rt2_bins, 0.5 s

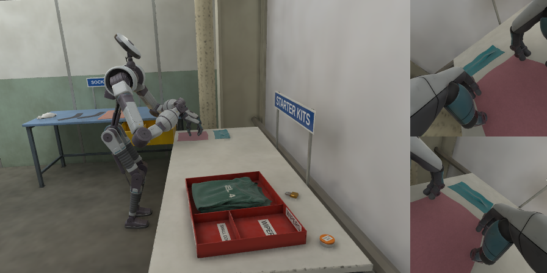R 577 -88 853, 1 0 -100, 99 11 1, 48, tips 21 24 154, 30 92 155, 6 92 154. L 569 118 849, 1 -1 -100, -100 9 -1, 48, tips 21 -24 153, 30 -92 154, 6 -92 155. Base. Camera 641 -2422 1539, 1 96 -29, 100 -2 -4

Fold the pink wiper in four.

0 118 127 105 128 128 128 151 128 128 128 128 128 128 128 128 128 119 127 106 128 128 128 153 128 128 128 128 128 128 128 128 128 128 128 128
